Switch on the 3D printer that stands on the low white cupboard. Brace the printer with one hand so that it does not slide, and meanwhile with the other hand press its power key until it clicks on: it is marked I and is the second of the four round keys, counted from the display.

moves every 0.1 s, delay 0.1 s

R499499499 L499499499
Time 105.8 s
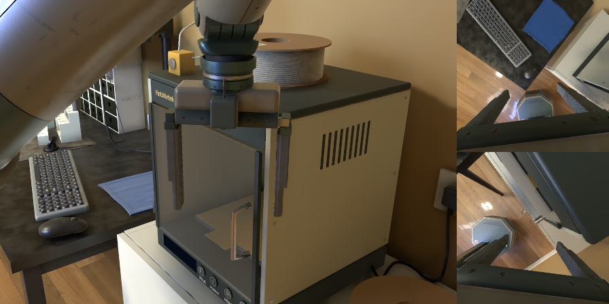C522 R500583395500600500599500486127e506483316 L401577498500600500599500487128e327521458

R499491499 L503502494501502499500
R499480498 L511508486504505497500
R499465498 L521515475507510494500
R498453497500500500460 L531521465509514491460
R498446499500500500460e492495489 L537525458511517490460
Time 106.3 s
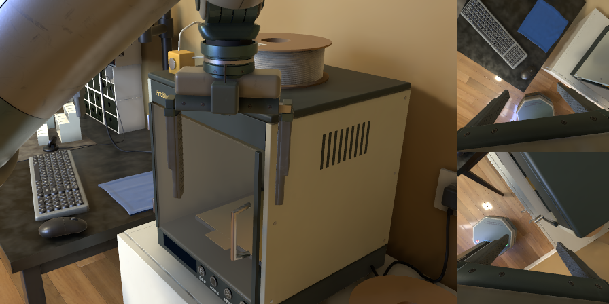C522 R500576395500600500599500486126e505482314 L406580494503600504598498480113e325521459

R499443500500500500460e499503491 L540527455511518489460
R502446503500500500460e504506496 L542527454511518489460
R504451505500500500460e502501503 L542528454511518489460
R506457510500500500460 L543528454511518489460
R508462515500500500467 L542527455511519489481
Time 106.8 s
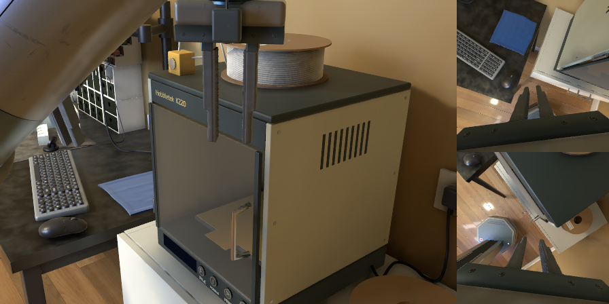C522 R501555396500600500599500486017e503481310 L423591477520596518589490456006e324527460

R511468521 L542527455511519489500
R515474526 L542528454511519489500
R517482530 L543528454512518488500
R519488532 L544528455512518488500
R519494534 L544528455512518488500
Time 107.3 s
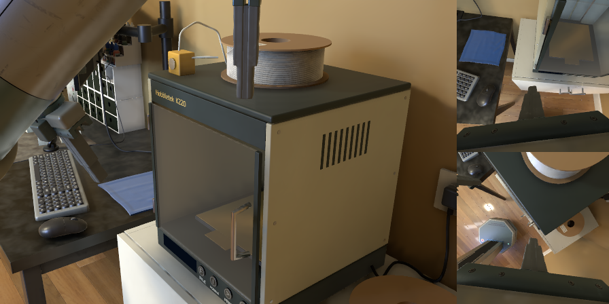C522 R507544405500600500599500486000e502477319 L440603459539588525573487433000e330534460

R520498534 L544528455511519489500
R519503534e504498538 L544529456511519489500
R518507532 L545529457512519489500
R515511527 L545531458512518489500
R512515522 L546531460512518489500
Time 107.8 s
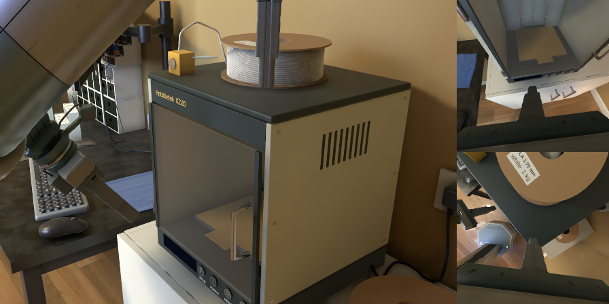C522 R515545419499600500599501487000e504476333 L458615442558577526552490415000e341546458

R508517514 L545531463511518489500
R504517507 L543530469511517490500
R501516503 L536527477509514491500
R499515500 L529522486508511493500
R498512499 L519516493505507495500
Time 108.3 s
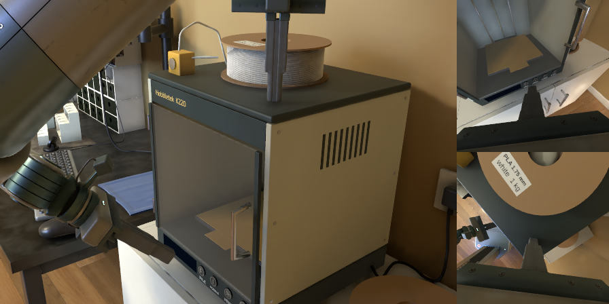C522 R518552424500600500599500487000e506479339 L476627429573565521530498405000e352562453

R498508499 L510509498503504497500
hold
hold
hold
hold
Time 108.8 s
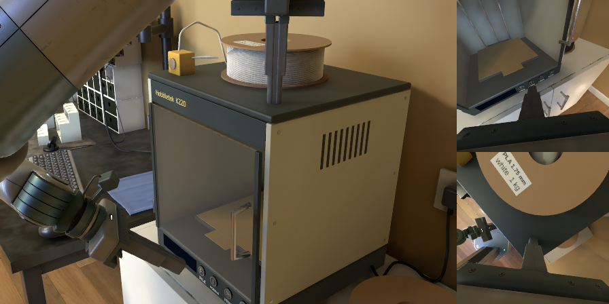C522 R518552424500600500599500487000e507479339 L480631428576562520525500403000e354567451

hold
hold
L499498500
hold
L499498500
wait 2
L504509500
L510521500
L516531500
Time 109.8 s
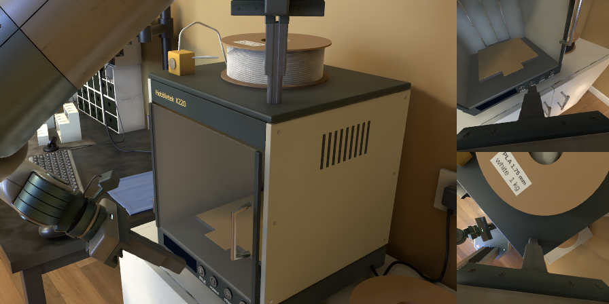C522 R518552424501600500599500487000e507479340 L480632429576562520525500403000e354567451

L519533500
L521529501
L521521503
L519512506e514511488
L515506507e509510491
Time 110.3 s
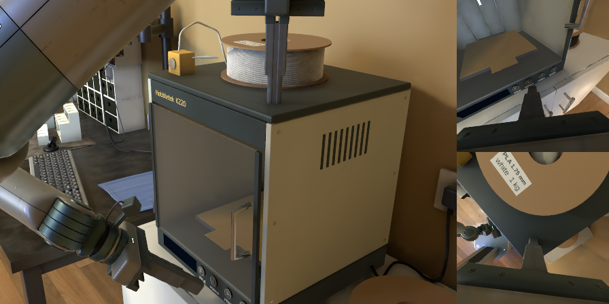C522 R518552424500600500599500487000e507479340 L488643429576562520525500403000e360576446

L512501508e506510493
L510500507e505509494
L507499505
hold
hold
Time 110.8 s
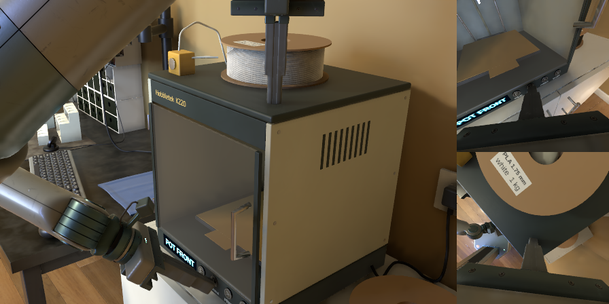C522 R518552424501600500599499487000e507479340 L492644432576562520525500403000e363579443

hold
L492496495
R498506499 L482493489
R498494497 L468486481
R497480494500500500500 L457480477
R496463485e490488488 L451474475
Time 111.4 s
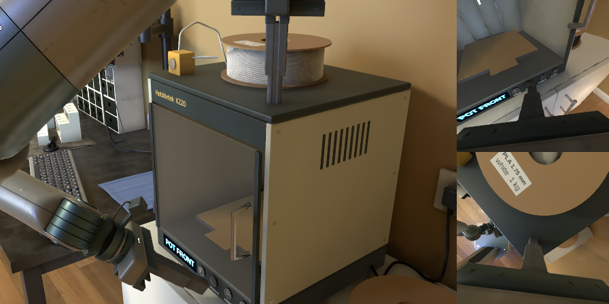C522 R518552424500600500599500487000e507479340 L488643429576562520525500403000e360579445

R493449476500500500540e488486481 L449470475500500499540
R491448466500500500540e495496473 L451469477500500500540
R491454461500500500540e501504470 L456471480500500500540
R493465463500500500540 L464476484500500500540
R495475468500500500540 L472481488500500500540
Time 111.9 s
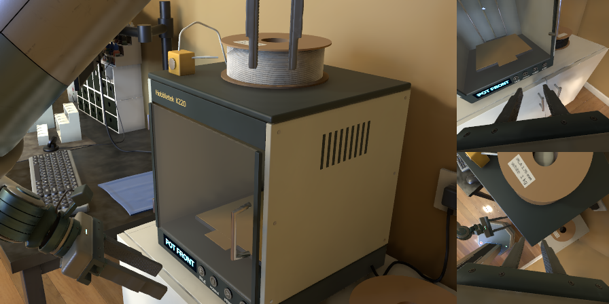C522 R516536415500600501599500487043e504477331 L469632420576561520525500403059e348576452

R495485479499500500540 L481488492500500500540
R496492488499500500540 L489493497500500500529
R497497495499500500516
hold
R499499499 L499499499
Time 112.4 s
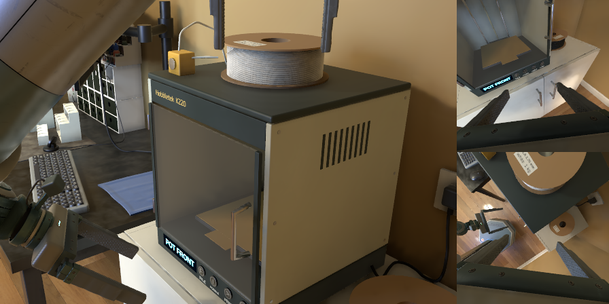C522 R515529407500600500599500487127e504477324 L462627417576561520525500403128e343574454

hold
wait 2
R497498499 L499499498
R497498498
hold
R498498498
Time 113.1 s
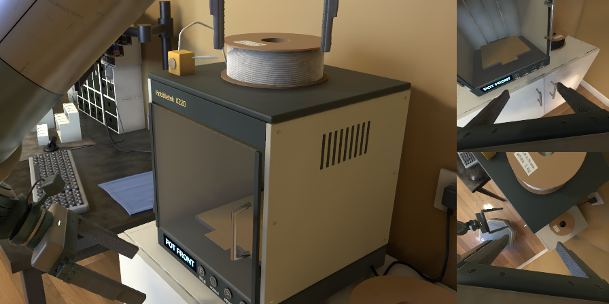C522 R514529407500600500599500487127e504477324 L462627417576561520525500403128e344574454

hold
hold
hold
hold
hold
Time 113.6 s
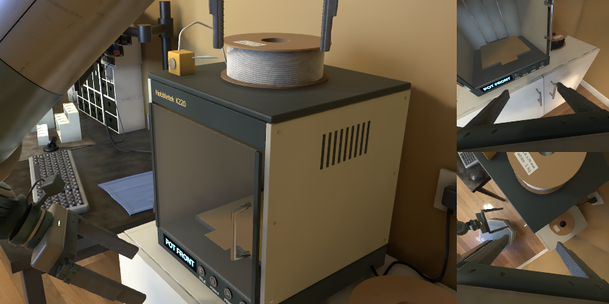C522 R514529407500600500599500487127e503477323 L462627417576561520525500403128e344574454

hold
hold
hold
hold
hold
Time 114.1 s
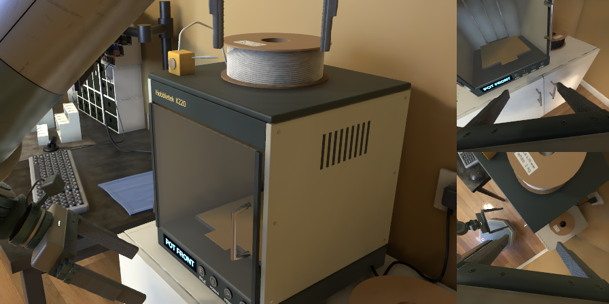C522 R514529407500600500599500487127e503477323 L462627417576561520525500403128e344574454

done
